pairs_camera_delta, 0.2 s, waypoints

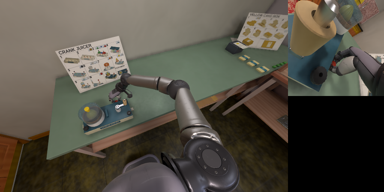R -190 37 707, 0 57 82, -96 23 -16, 12, tips 12 25 104, 21 48 106, 5 51 105, -8 34 49. Base. Head -22 55. Camera 631, 0 -57 -82

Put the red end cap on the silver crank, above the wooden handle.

position x=+12 y=-25 z=-53 rotation rx=-0.1 ry=-0.1 rz=-1.1 grip=-12 thumb thumb_x=+2 thumb_y=+12 thumb_z=-3 index index_x=-2 index_y=-7 index_z=-2 middle middle_x=+0 middle_y=-7 middle_z=-3 ring ring_x=+0 ring_y=+1 ring_z=-1 | head pan=+0.1 tilt=-0.1
